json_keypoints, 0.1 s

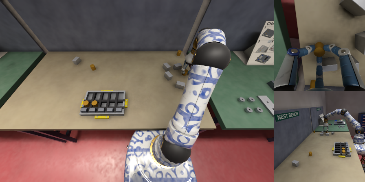R 556 -208 897, -1 0 -100, 42 91 0, 27, tips 0 -22 146, 18 10 146, -18 11 146. Base. Head 0 55. Camera 13 151 1416, 57 0 -82, 0 -100 0
{"arm": {"points": [556.9, -207.7, 1016.6, 546.0, -229.0, 896.7, 565.6, -186.5, 896.5], "thumb": [0.0, -21.6, 146.3], "index": [18.5, 10.4, 146.0], "middle": [-18.4, 11.0, 146.2]}, "base": [0.0, 0.0, 0.000], "head": [0.001, 0.961]}

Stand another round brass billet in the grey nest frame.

{"arm": {"points": [556.1, -207.7, 1018.3, 548.1, -222.3, 898.4, 561.6, -193.1, 898.3], "thumb": [0.0, -13.4, 142.8], "index": [8.1, 4.1, 140.9], "middle": [-8.3, 4.3, 140.9]}, "base": [0.0, -0.2, 0.000], "head": [-0.002, 0.960]}
